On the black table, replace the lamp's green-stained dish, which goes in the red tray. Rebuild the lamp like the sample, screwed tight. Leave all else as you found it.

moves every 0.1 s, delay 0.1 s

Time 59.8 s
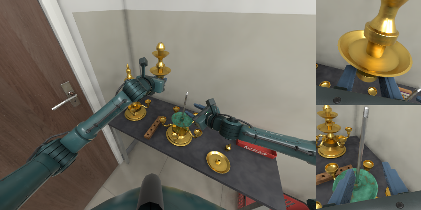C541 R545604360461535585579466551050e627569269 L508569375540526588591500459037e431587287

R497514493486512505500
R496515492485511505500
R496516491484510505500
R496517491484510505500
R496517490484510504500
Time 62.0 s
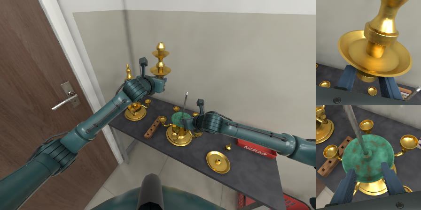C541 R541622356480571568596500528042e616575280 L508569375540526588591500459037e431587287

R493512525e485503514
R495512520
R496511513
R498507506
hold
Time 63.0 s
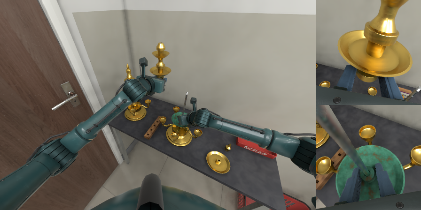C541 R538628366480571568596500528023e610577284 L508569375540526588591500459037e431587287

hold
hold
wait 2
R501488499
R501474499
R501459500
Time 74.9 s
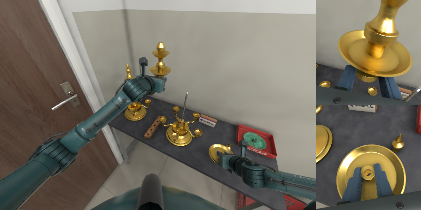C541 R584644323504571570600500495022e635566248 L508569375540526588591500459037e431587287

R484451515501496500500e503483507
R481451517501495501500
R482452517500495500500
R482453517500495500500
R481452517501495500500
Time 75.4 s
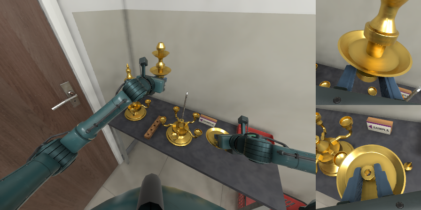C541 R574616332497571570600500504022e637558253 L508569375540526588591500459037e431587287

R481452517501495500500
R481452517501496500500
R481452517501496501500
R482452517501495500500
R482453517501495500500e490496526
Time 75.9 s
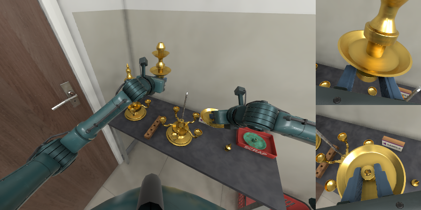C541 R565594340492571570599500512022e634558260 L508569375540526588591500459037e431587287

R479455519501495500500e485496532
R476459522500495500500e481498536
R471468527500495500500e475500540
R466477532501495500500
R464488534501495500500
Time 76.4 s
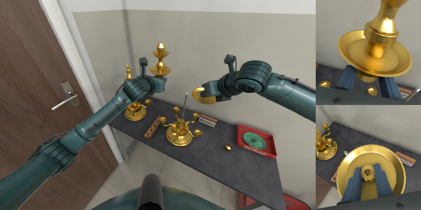C541 R550573354485571568597500522022e622557282 L508569375540526588591500459037e431587287

R466496532501495501500
R475505523501496501500
R485509513
R494507505501499500500
hold
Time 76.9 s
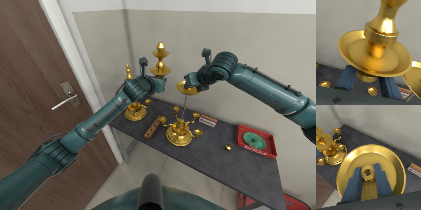C541 R538575365480571568596500528022e611560292 L508569375540526588591500459037e431587287

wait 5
R500498498
hold
hold
hold
R499503499
R498508498
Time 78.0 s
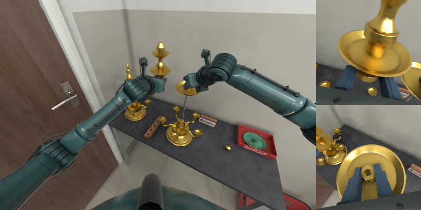C541 R538575365480571568596500528022e611560291 L508569375540526588591500459037e431587287

R498510498
R499509498
R500505499
hold
hold
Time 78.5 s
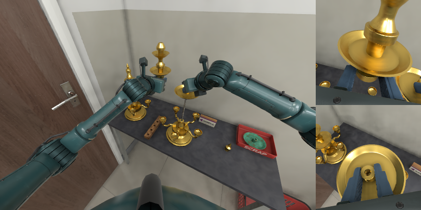C541 R538580365480571568596500528022e611562291 L508569375540526588591500459037e431587287

hold
R500509498
R501521498
R501531499
R500536499e502512493
R500539498
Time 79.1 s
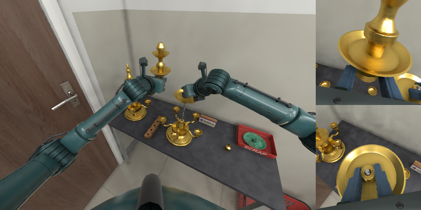C541 R538588365480571568596500528022e612566289 L508569375540526588591500459037e431587287

R500539498
R500538499
R500538499
R500539498
R500538498
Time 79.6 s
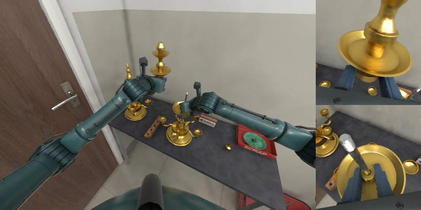C541 R538611365480571568596500528022e611576284 L508569375540526588591500459037e431587287

R501533499e496510496
R501527499
R500519498
R500512498
R500506499
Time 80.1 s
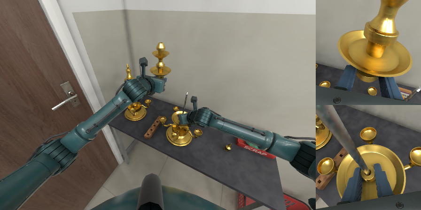C541 R538627365480570568596500528022e609581282 L508569375540526588591500459037e431587287

hold
hold
hold
R500501499500500500520 L510498496501501500500
R501499497 L521498493501503500500
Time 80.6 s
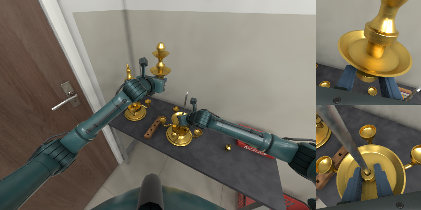C541 R538628365480570568596500528022e609581282 L509569375540526588591500458037e432587287

R504492487 L535499489500505500500
R508481476500500500500 L543499486500506500500e527501504
R511475467499499499500 L549500484501507500500e531502504
R515475464498498498500 L547500485501507500500e529500503
R521483470496495497500 L538502488500506500500
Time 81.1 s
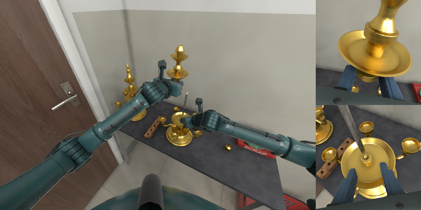C541 R543619352480572567596499529042e618576276 L531571369549527583586500449037e445587289

R527493480494491495500 L528503490500504499500
R532501488492489493500 L517509493501503499500
R535505492491487492500 L509513496
R536508494490487492500 L502509498
R536509494490487492514
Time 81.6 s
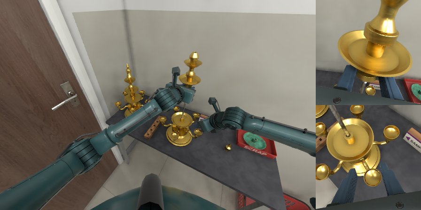C541 R560620346478583552587493549042e629564268 L540576366553527580583500445037e450589288

R535510494490487492500 L500497499500500500500
R535512494491486492500
R534514494491486491500
R534515494490487491500
R534516494490487491500
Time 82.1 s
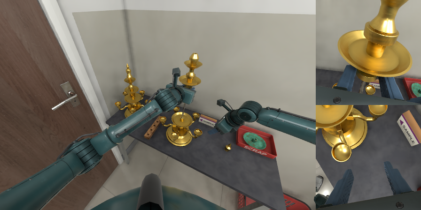C541 R576626344481592533573491568056e631560266 L540576366553528580583500445037e450589288

R534518494491487491500
R533520494491486491500
R532520494490486491500e496501508
R532520495490487492500e495501510
R532520495491487492500
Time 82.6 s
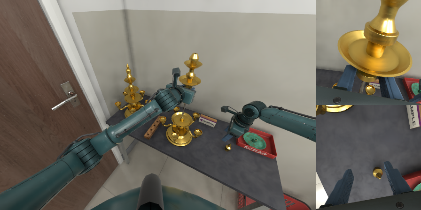C541 R596637341491599510550496586056e630560269 L540576366553528580583500445037e450589288

R529517495492489492500
R524514495493491493500
R514508497496494496500
hold
hold
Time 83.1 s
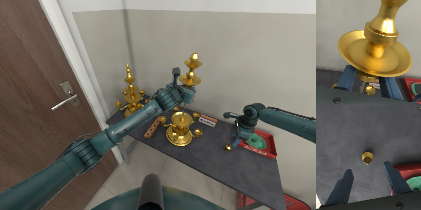C541 R606643339500600500537501593056e628562272 L540576366553528580583500445037e450589288

hold
R500499500
hold
R500499501
hold
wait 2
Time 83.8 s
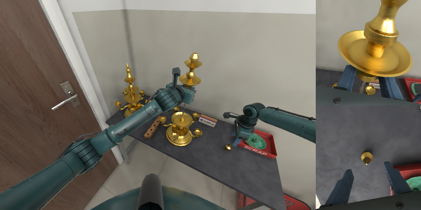C541 R606643340500600500537500593056e628562272 L540576366553528580583500445037e450589288

L499502499
L499506499
L499509499
L500507499
hold
L500499499
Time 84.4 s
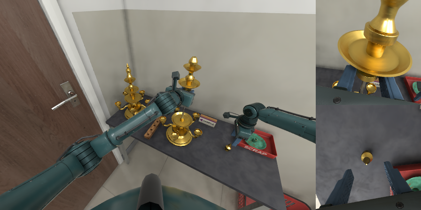C541 R606643340500600500537500593056e628562272 L540581366553528580583500445037e449590287

hold
hold
R500500499500487500500 L500509498
R500500499500473500500 L500521498
R500500500500467500500 L499534499e501515486
R500499500500470500500 L500536499e503516484
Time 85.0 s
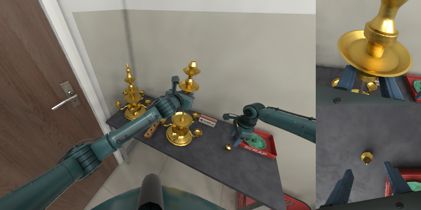C541 R606643340500600500519500598056e628562272 L540586366553528580583500445037e449592285

R500499500500481500500 L500539499e503516484
L500539499
L500539499
L500539499
L500534499
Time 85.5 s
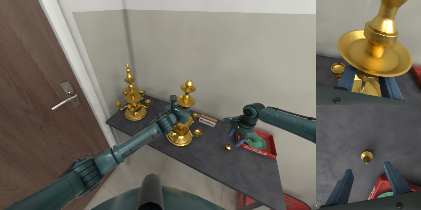C541 R606643340500600500490500599056e627562272 L540608367553527580583500445037e451600277

L500528499
L500519499
L500513498
L500505498
hold
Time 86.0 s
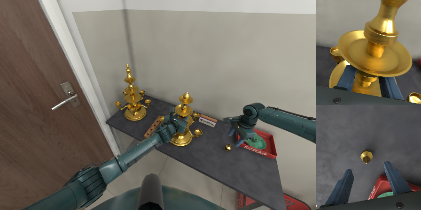C541 R606643340500600500490500600056e627562272 L540623366553527580583500445037e455604272

hold
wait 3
R499500499
hold
hold
hold
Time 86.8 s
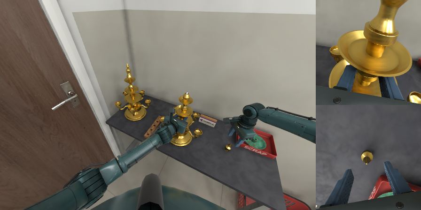C541 R606644340500600500490500600056e627562272 L540623366553527580583500445037e455604272

L500500499500500500526
hold
hold
hold
hold
hold
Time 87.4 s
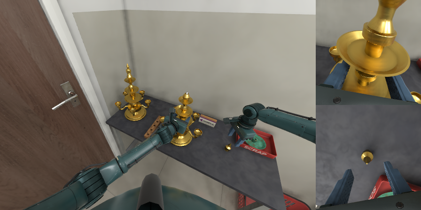C541 R606643340500600500490500600056e627562272 L540622366553527580583500445063e455604272

R500507499 L495500494
R501520498 L486498482e482510486
R501532497500500500491 L478495469e471515478
R500540498 L473493461e464515473
R500538499 L471492458e462513472
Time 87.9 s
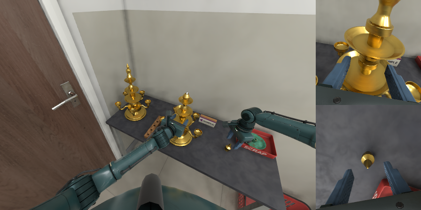C541 R606651339500600500491500600051e626565273 L535621359553527580583500445063e448608267

R500530500 L470491457e462510470
R500518500 L470489457e464507469
R500508500 L470489457
L472490460
L475492464
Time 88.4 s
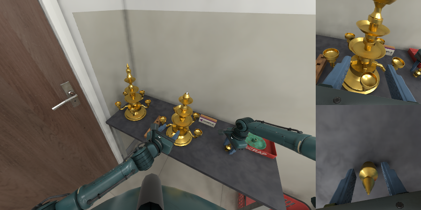C541 R606665339500600500490500600047e621571276 L518616334553527580583500445063e425613248

R500499500 L482494475
L492497489
hold
hold
R500500500500500500460
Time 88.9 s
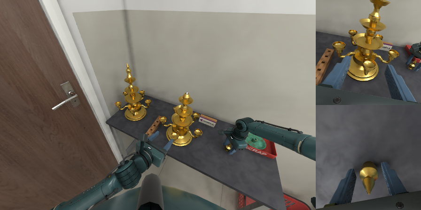C541 R606665339500600500490500600047e622571275 L513614325553527580583500445063e420612243

R500500500500500500460
R500500500500500500460
R500500500500500500465
hold
hold
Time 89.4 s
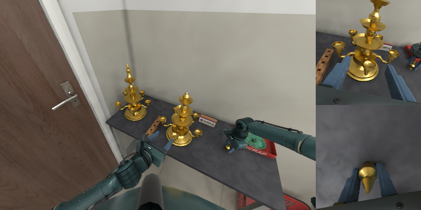C541 R606665339500600500490500600029e622571276 L513614325553527580583500445063e420612243

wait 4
L500501501
hold
hold
hold
R500483500500494500500
R499464500500489500500
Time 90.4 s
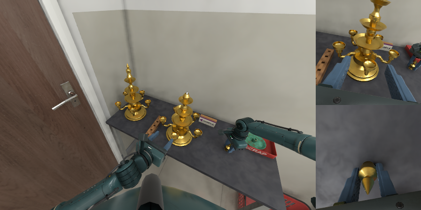C541 R606662339500600500487500599029e622570275 L513614325553527580583500445063e420612243

R498450502500485500500
R495445501500483500500
R491443503500481500500
R487444505500481500500e506479500
R481447508499481500500e501482506
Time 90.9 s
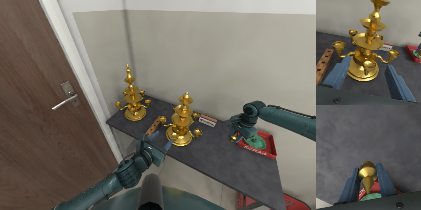C541 R604637340500600501460500592029e628561271 L513614325553527580583500445063e420612243

R477448509499481500500e498485509
R473451510499481501500
R471452512500481501500
R469453512500482500500
R469453512500482500500
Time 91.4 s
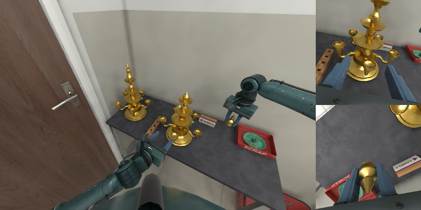C541 R589608345500600500429500570029e625552279 L513614325553527580583500445063e420612243

R469453512500481500500
R470453512500481500500
R470454512500482500500e480483524
R469455513500482500500e477480525
R466459513500481500500e475481525
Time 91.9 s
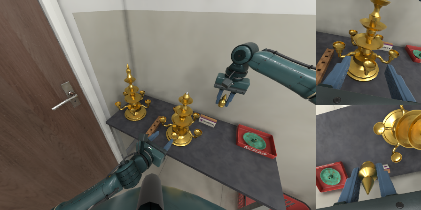C541 R574585351500600500411500545029e618547289 L513614325553527580583500445063e420612243

R464465514500480500500e470482525
R462474515500480500500e470479521
R461482515500481500500e468481520
R459490516500481500500e466488518
R458496516500481501500
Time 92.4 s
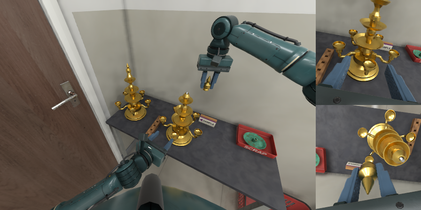C541 R552570359501600500400501506029e598535303 L513614325553527580583500445063e420612243

R461499515501482501500
R467499512501485500500
R481499507501492500500
hold
hold
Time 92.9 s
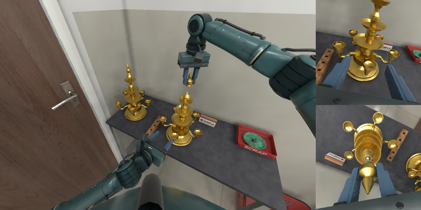C541 R538570364500600500401500485029e586534307 L513614325553527580583500445063e420612243

hold
R500510500 L499500500
R501519500
R502522500
R501517500
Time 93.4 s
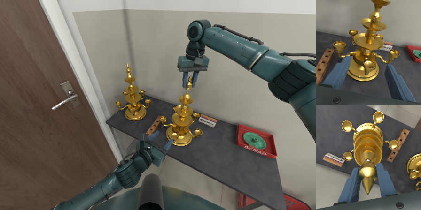C541 R538576364500600500401500486029e587537307 L512614325553527580583500445063e420612243

R500513500
R500510500
R500507500
R501504499
hold
hold
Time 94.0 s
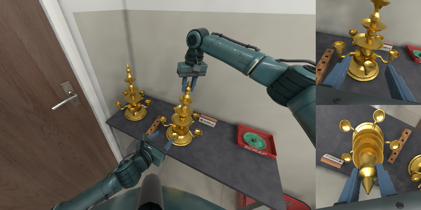C541 R538580364500600501401500486029e587539308 L512614325553527580583500445063e420612243

R501504499499523500500e502499499
R501504499499546500500 Le501500498
R501504499499556500500
R501504499499557500500e500502500
R501504499499558500500e503500498
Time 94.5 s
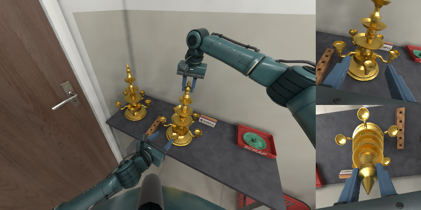C541 R538580364500600501417500556029e587539307 L512614325553527580583500445063e420612243

R501504498499558500500e502502499
R500504499499557500500e501503499
R500504499499557500500e501503500 Le500504501
R500504499500557501500e502504500
R499504499500558501500e501504500 Le500502501
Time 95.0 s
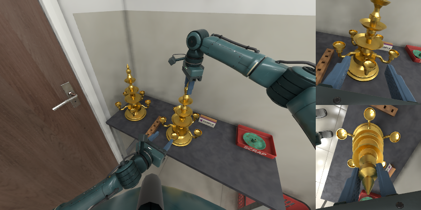C541 R539580364500600500506500600029e588540307 L512615325553527580583500445063e420612242

R499503499500557500500e500502500
R499503499499557500500
R499503500499557500500
R499503500500557500500
R499503500500558500500e500502500
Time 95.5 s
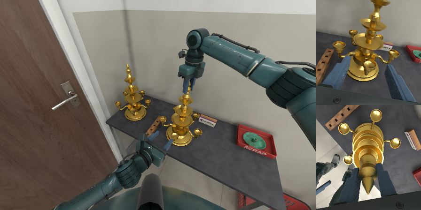C541 R538580363500600500584500554028e587540308 L512614325553527580583500445063e420612243

R499503500500558500500
R499503501500557501500
R499503501500558501500e500502501
R499503501500558500500
R500503501500558500500
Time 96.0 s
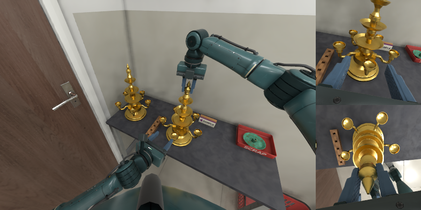C541 R538580363501600500584500445028e587542308 L512614325553527580583500445063e420612242

R500503501500557501500e501503500
R500503501500557500500
R500503501500558500500
R501503501500558500500e500503500
R501503501500558500500
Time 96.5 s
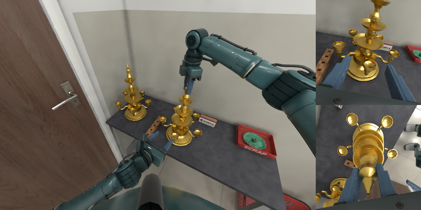C541 R538580364500600500495500400028e586543308 L512614325553527580583500445063e420612242

R501503501500553500500
R501502501500534500500
R501502500500514500500
Re503497499
hold
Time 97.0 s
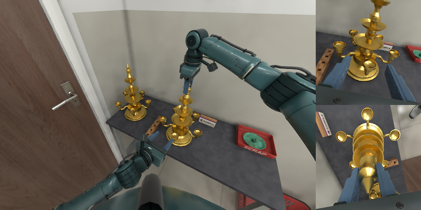C541 R538580364500600500446500416028e586543308 L512614325553527580583500445063e420612242

hold
R501503500500500500511
hold
hold
hold
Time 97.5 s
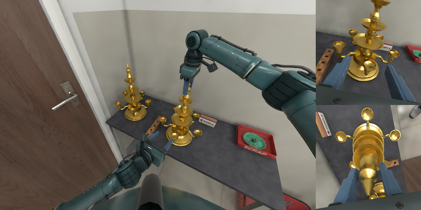C541 R538581364500600500446500416039e586543308 L512614325553527580583500445063e420612242

R500500500500497500500
R500500500500477500500
R500500500500456500500
R500499500500445500500
R500499500500444500500
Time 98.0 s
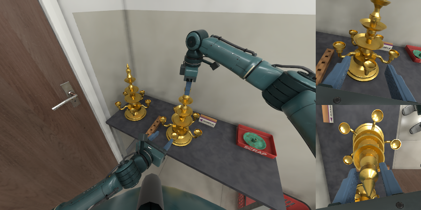C541 R538581364500600500497500400039e586543308 L512614325553527580583500445063e420612242

R500500500500444500500e501496501
R500500500500443500500
R500500500500443500500
R500500500500443500500
R500500500500444500500e501498500
